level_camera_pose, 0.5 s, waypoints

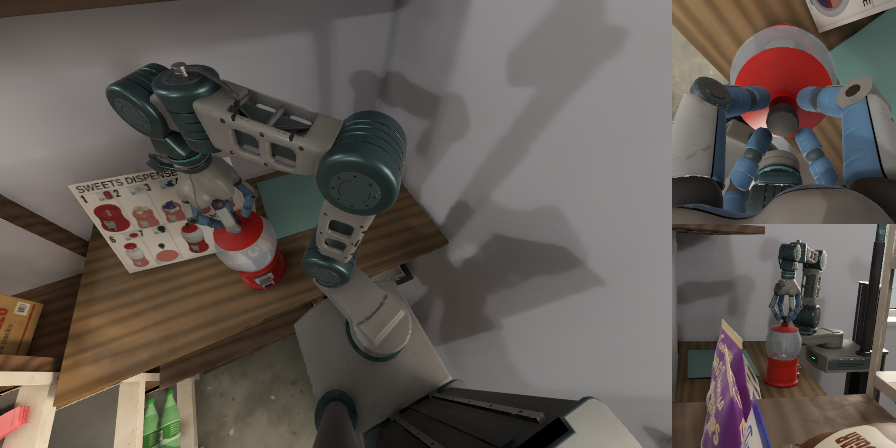R -241 417 300, 0 100 0, 86 0 51, 43, tips 0 -31 158, 30 0 157, 0 31 157, -31 0 158. Base. Camera 706, 0 83 56, 100 0 0
R440604325500600500586500551043t500500500i500500500m500500500r500500500 B500500500

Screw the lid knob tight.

R440604325500600500491500600042
